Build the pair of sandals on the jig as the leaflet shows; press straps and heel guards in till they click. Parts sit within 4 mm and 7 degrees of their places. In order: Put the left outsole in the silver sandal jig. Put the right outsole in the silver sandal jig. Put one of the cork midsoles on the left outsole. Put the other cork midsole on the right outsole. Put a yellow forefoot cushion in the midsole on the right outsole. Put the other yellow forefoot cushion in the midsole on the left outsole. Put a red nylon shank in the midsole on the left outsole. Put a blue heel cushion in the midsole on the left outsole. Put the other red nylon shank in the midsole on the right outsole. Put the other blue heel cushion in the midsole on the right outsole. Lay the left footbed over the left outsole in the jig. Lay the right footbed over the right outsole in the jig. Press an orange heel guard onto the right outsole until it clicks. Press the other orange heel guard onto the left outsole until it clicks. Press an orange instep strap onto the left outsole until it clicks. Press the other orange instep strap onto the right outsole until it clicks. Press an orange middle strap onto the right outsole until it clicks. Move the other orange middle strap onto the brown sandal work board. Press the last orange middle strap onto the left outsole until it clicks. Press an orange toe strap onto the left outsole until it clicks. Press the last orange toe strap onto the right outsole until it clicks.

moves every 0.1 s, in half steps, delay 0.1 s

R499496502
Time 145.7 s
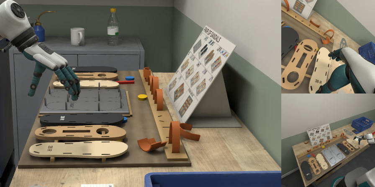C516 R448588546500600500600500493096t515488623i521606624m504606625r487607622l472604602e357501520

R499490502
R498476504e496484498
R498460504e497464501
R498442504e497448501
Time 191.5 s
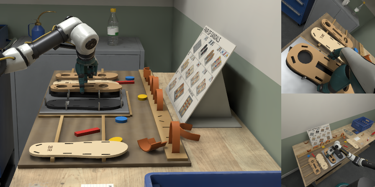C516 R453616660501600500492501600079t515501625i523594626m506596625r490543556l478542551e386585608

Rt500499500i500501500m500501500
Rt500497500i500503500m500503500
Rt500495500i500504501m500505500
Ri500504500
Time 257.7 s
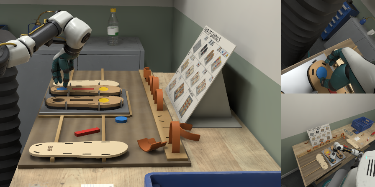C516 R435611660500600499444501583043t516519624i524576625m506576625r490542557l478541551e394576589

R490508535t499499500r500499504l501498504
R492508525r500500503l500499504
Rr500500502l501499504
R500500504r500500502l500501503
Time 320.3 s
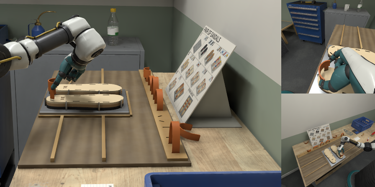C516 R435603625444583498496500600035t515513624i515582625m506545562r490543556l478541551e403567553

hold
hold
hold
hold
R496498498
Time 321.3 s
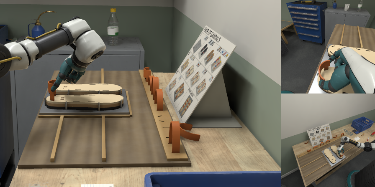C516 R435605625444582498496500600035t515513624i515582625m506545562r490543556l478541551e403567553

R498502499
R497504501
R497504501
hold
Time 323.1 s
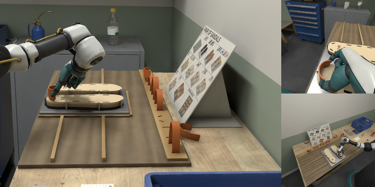C516 R435609625444583498497501600035t515513624i515582625m506545562r490543556l478541551e403567553

R496498498t503533492i503467492m500500501
R496502498t503539489i504461489
R496508498t504541488i505459488
R498510499
R497510501t503539489i503461489m500500499
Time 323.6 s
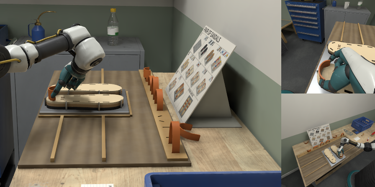C516 R435611624444583498497501600034t516514624i519581626m506545563r490543556l478541551e403568553

R495512502t502537490i499462489
R494516499t501535491i499464490
R496522498t500532492i502468492
R496526498t500528494i501471494
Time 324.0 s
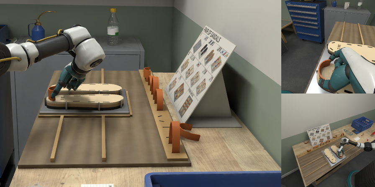C516 R435611625444583498496500600034t518514624i516581625m506545562r490543556l478541551e403566553

R496528498t498525495i501475495
R499522497t497522496i501479497
Rt497521497i501480497
Ri501479497
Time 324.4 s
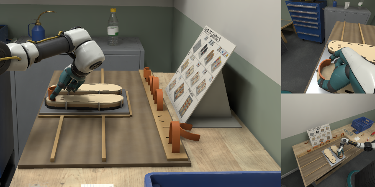C516 R435613625444583498496500600034t520514624i516580625m506545562r490543556l478541551e404566553

R497518496t497526495i501475495
R497518496t498531493i502470493
R497514496t498519497i500482497
R497506496t500503500i500497500
R497500496t499497500i499502500
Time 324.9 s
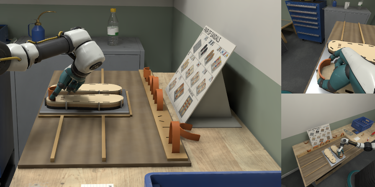C516 R435613625444583498496500600033t521514624i517580625m506545562r490543556l478541551e404566553

Rt499495500i500504500
R496498498t498491500i499507500m500499502r500499501l500499501
R496496498500500500500t497491500i499508500m500499506r500499502l500499504
R494494499t496495500i498505500m500500507r500498506l500499503
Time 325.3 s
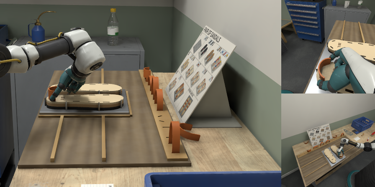C516 R435613624444583498497501600041t520509624i517585625m506545563r490543556l478541551e403567553

Rt496499500i499501500m500500506r500499504l501499506
Rm500500506r500499507
R497496501t499497500i500502500r500499505l501499504
R497480501l500500502
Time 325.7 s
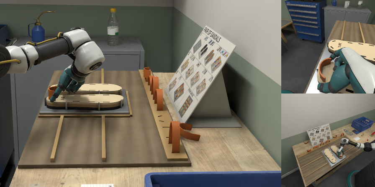C516 R435613624444582498497500600047t516504624i515590625m506544571r490541562l479540557e403567553

R498460499m500500501l500500501
R499446497i500501500m500500501r500500501
R503442495500502500500
R518452480497506496500
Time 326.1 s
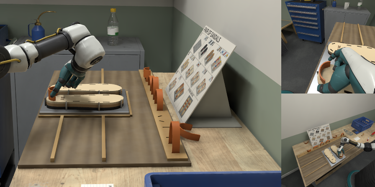C516 R435608624444583498497500600052t516501624i515592625m506544574r490540566l479539559e403568552

R540468462496512494500
R558488444495516491500
R569498433494518490500
R572508433494518488500
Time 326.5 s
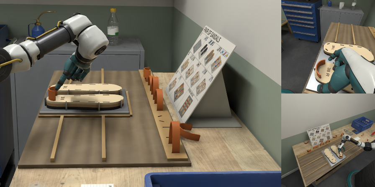C516 R442602618447585500504502600052t516501624i515592625m506544574r490540566l479539559e405569548

R571512434494520488500
R556512447495516491500
R542508458495512493500
R523504475497506496500
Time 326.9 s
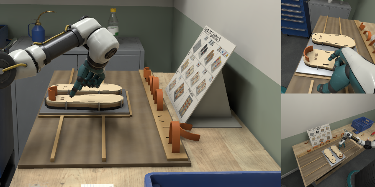C516 R456604606453588503516505599052t516501624i515592625m506544574r490540566l479539559e410571539

R508500488499504497500
R498498499
hold
hold
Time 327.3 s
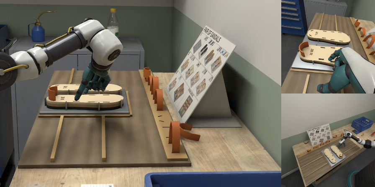C516 R460605603454589504519506598052t516501624i515592625m506544574r490540566l479539559e411571537

B501500502
B504499508
B509497518
B515496529
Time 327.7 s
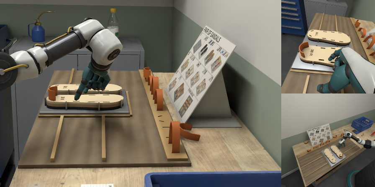C516 R459605605454589503518506598052t516501624i515592625m506544574r490540566l479539559e412571539

B521495540
B526493551
B530492559
B534492566
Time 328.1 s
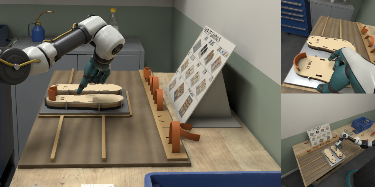C516 R458605624454589499508506600052t516501624i515592625m506544574r490540566l479539559e418571553

B538492573
B539491577
B541491581
B543491583
